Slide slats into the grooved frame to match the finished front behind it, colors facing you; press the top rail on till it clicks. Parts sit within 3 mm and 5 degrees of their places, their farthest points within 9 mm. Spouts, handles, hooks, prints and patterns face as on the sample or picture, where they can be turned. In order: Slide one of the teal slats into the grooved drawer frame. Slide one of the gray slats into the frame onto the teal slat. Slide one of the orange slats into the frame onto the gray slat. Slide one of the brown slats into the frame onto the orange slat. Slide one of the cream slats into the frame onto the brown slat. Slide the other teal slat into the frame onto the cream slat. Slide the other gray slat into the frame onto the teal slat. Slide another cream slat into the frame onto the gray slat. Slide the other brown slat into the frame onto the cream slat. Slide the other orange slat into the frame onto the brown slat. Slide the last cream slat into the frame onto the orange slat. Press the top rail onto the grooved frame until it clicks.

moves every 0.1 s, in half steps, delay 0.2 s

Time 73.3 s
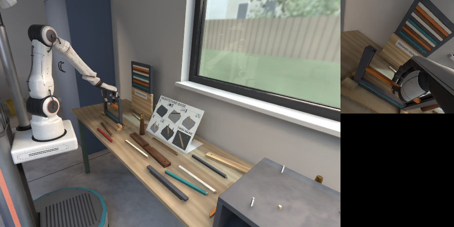C523 R386632612508599506575490565007t521553675i533582677m509582677r485561579l469559572e340507504

R499508497
R501518498
R501532498
R499546497
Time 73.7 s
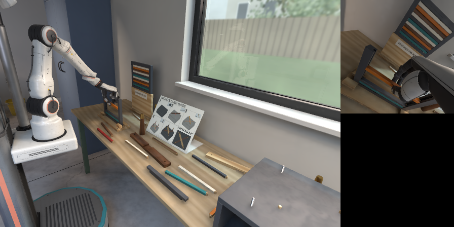C523 R386633612508599506575490565007t521553675i533581677m509582677r485561579l469559572e340507505

R499554497
R499554497
R499550497
R499538497
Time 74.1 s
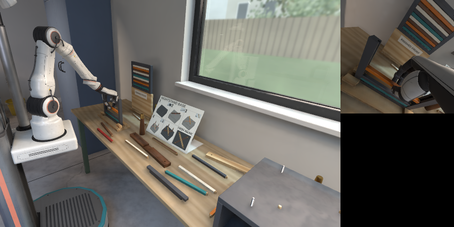C523 R386643612508599506575490565007t521553675i533581677m509582677r485561579l469559572e341509512

R499522497
R499510497500500500500
R499504497
hold
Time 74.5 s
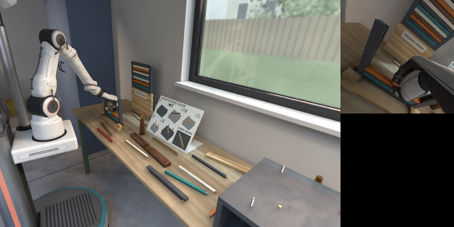C523 R386651612508599507575490565007t521553675i533581677m509582677r485561579l469559572e343512518

hold
R501500498t501515495i499493497m500492496
R501496498t501500500i500499500m500499500
Rt500499500i500501500m500501500
R499496497t500499500i500502500m500502500
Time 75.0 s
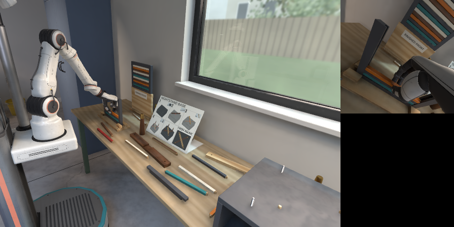C523 R386651612508599506575490565008t521553675i533581677m509582677r485561579l469559572e343512518

R499490497t500499500i500502500m500502500
R499480497t500498500i500502500m500502500
R501464498t500494500i500505500m500505500r500498505l501498505
R497452498m500505500l500498505
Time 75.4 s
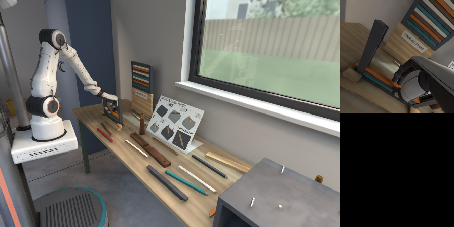C523 R386651612508600506575490565013t521550676i533584677m509584677r485561579l469559572e343512517

R484434499504500501500t500495501r500497509l501498508
R467422499508500503500i500502501r500499506l501499506
R450418500512500503500r500501505l501499506
R437424501515502503500r500500503
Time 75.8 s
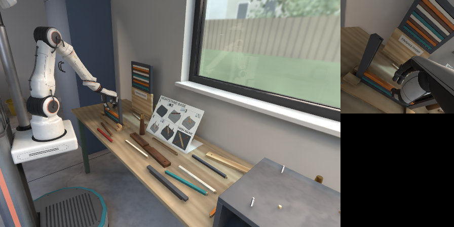C523 R384641612508599508575489565024t521544676i533589677m509589677r486559586l469557578e341509510

R427430501519502503500r500500503
R423434503521504505500r500499502l501500501
R420442501518504505500r500499502
R420446504514502505500
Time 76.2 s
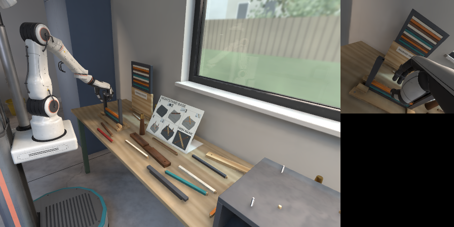C523 R371623614506598520576482563026t521543677i533590678m509590677r486558592l469556584e336505494

R427454504508502506500
R442464504505500503500
R460476502
R477486502501500503500
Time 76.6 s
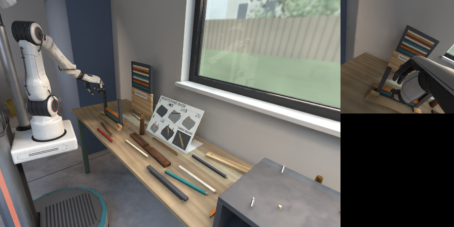C523 R354611615505595531578477558026t521543677i533590678m509590677r486557594l470556584e335505485

hold
R498498499
hold
hold
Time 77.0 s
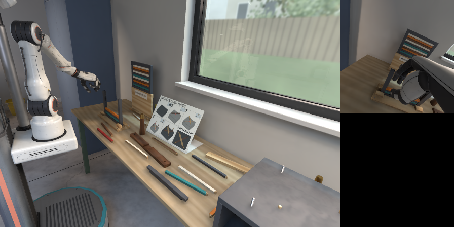C523 R348608616504595532579477557026t521543677i533590678m509590677r486557594l470556584e335505484

B500497501
B502487501
B504473500
B506460500
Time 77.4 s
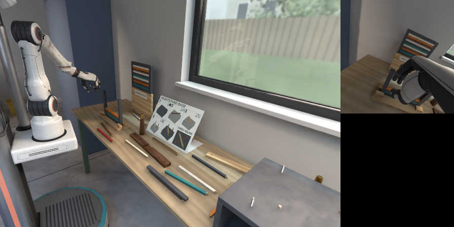C523 R348608616504595532579478558026t521543677i533590678m509590677r486557594l470556584e335505483

B508450501
B509443501
B509440501
B509442501
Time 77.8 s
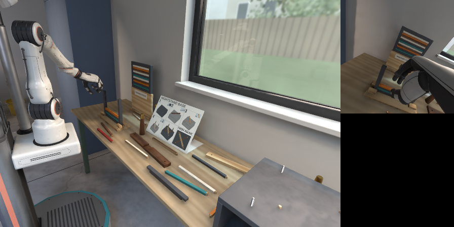C523 R358608604504595532579478558026t521543677i533590678m509590677r486557594l470556584e346505471

B508446501
B507455500
B505465500
B503478500
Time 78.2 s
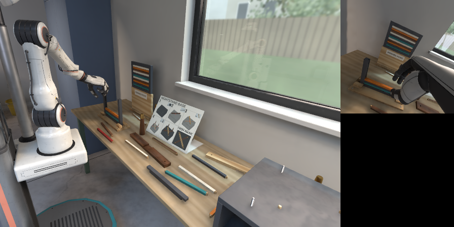C523 R375608585503595532578478558026t521543677i533590678m509590677r486557594l470556584e363505452

hold
hold
hold
hold
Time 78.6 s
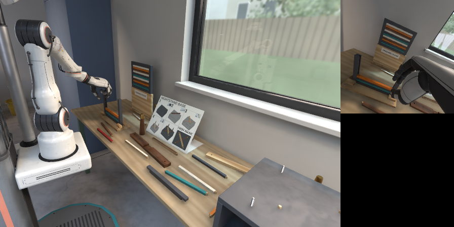C523 R383608576503595532578478558026t521543677i533590678m509590677r486557594l470556584e370505444

hold
R502508497
R501522498
R501546498498502496500
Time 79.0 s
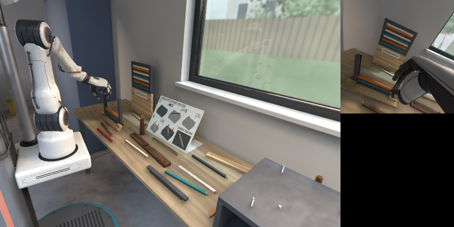C523 R382608577503595532578478558026t521543677i533590678m509590677r486557594l470556584e369505444

R500566500497504493500
R497588501493506488500
R497602501491506484500
R497606501491506482500
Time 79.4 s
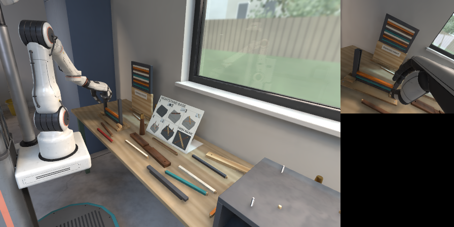C523 R382617577506595531578476557026t521543677i533590678m509590677r486557594l470556584e368505452

R497604501489508481500
R498592499492506483500
R498576499493504488500
R499550497
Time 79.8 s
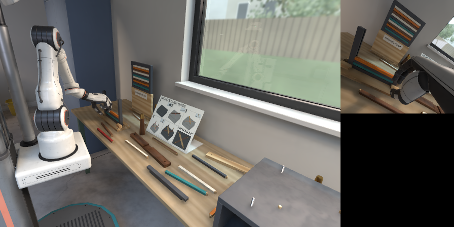C523 R382640577520595522578470555026t521543677i533590678m509590677r486557594l470556584e362510475

R499530497499500497500
R501512498
hold
hold
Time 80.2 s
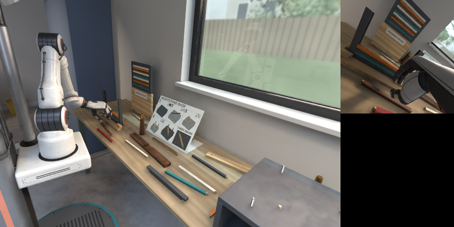C523 R382652577527594519577467555026t521543677i533590678m509590677r486557594l470556584e358516488

hold
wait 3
R500498500
hold
hold
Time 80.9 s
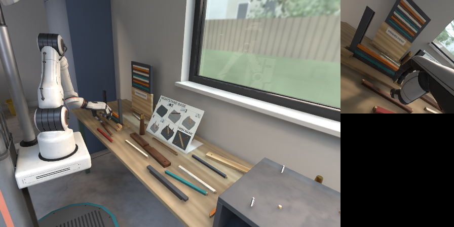C523 R382653577527594519577467555026t521543677i533590678m509590677r486557594l470556584e358517488

R501498498
R501500498499500502500
R501506498498500503500
R504514498497500505500
R505522496493502510500
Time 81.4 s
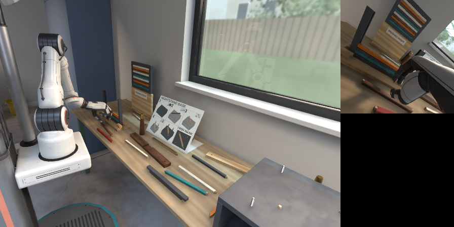C523 R382653577526595519577468555026t521543677i533590678m509590677r486557594l470556584e358517488

R505526496489502517500
R507528497487502520500
R508528496487502520500
R505534496491500513500
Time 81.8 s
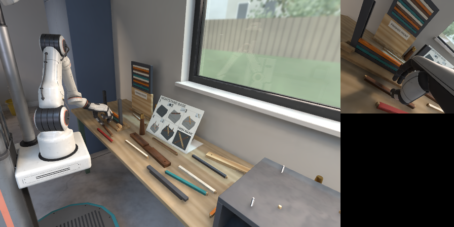C523 R383659577517598512580479556026t521543677i533590678m509590677r486557594l470556584e359517490

R502540497496500507500
R499534497
R501520498
R500508500502500501500
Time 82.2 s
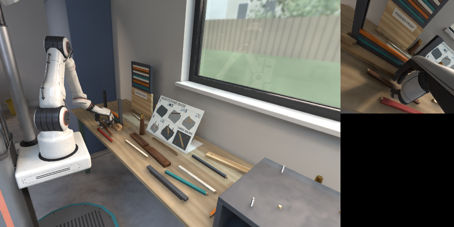C523 R383667576509599505582490556026t521543677i533590678m509590677r486557594l470556584e362519493

hold
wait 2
R499502497
R501506498
hold
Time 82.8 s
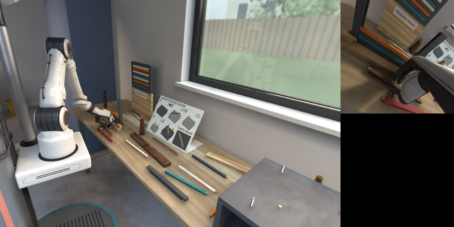C523 R383669576508599506582490556026t521543677i533590678m509590677r486557594l470556584e361521496

hold
R501508498t501502501i500496500m500498501
Rt501508501i500494500m500493501
R502510497t501510500i500494500m500490500
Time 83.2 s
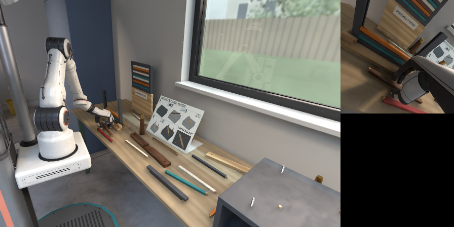C523 R383669576508600506582490556025t521543676i533590678m509590677r486557594l470556584e362521496

Rt501507499i500494499m500494499
Rt501506498i500497499
Rt502515495i499494498m499495497r500500497l500500498
Rt503524492i498491497m499490495r500500496l501500496
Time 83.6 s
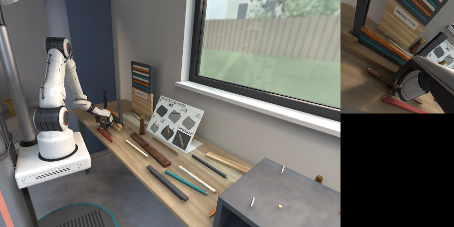C523 R382669576507600506582491556013t520548677i533582678m509582678r486557594l470556584e362521496

R504506498t504531489i497486495m499486494r500500496
R504498498t504532488i497485494m499485493r500500496l501501496
R504488498t504530488r500500496l501501496
R503468499t503528489i498485494m499486493r500501496
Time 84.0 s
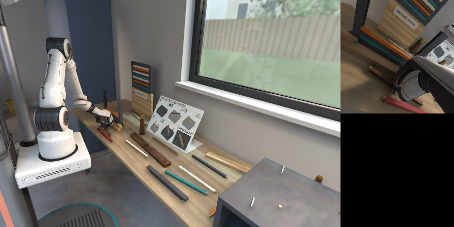C523 R382669576508600506582490556008t521552676i533582678m509581678r486557589l470556581e362521496

R500446500t503526491i498486495m500487494r500501496l500501497
R499424502502500497500t503525491i498487495r500501496l500501497
R499410504503498495500t503524491m499488494r500501496l500501497
R499400509508498496500t502522492i498488495l500501497
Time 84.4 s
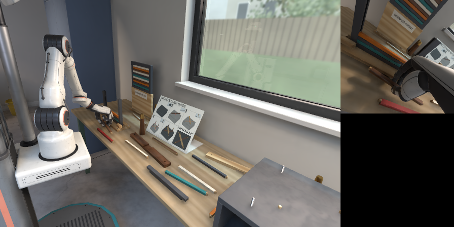C523 R383661576509599507582489556008t521552676i533581678m509581678r486558584l470557576e362518491

R498396513512496496500t502521493i498489496m499489495r499502498
R497396519515494496500t502520493r499502498l500501499
R497400527514496497500
R499400538512496496500
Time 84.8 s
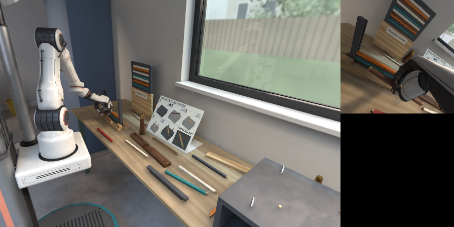C523 R383639579512598514580482557008t521552676i533581677m508581678r486559580l469559573e364511476

R499406545509494494500
R499410552504494491500
R499414559502496487500
R501426570500496483500
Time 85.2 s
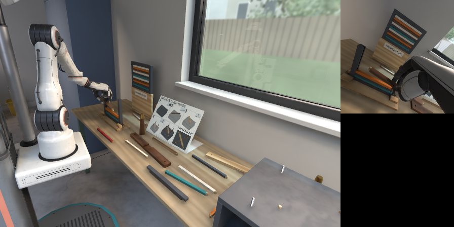C523 R382618589515596522577475559008t521552676i533581677m509581678r486560580l469559572e365508467

R502444576498496482500
R506464577500498486500
R511484566501498491500
R513498545
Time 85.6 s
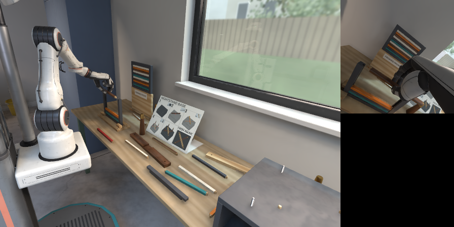C523 R383604604525594521572467561008t521552676i533581677m509581678r486560580l469559572e364509473

R509502526502500497500t501519493m500490495r500501499
R505502511
hold
Rt501521493m499489495
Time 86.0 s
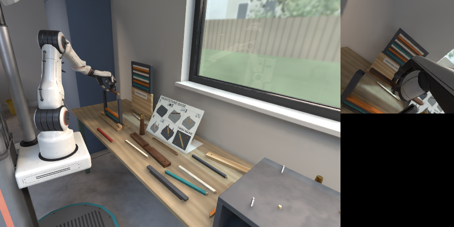C523 R385603614529594520571465561008t521552676i533581677m509581678r486561580l469559572e363513482

hold
R499502497502498501500
R497514501497496505500
R497526505490496508500
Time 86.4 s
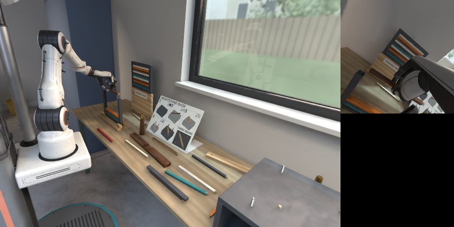C523 R385603614529593521570464561008t520552676i533581677m509581678r486561579l469559572e363513483

R497526505
R497518501496498502500
R496510495
R496504495500496500500
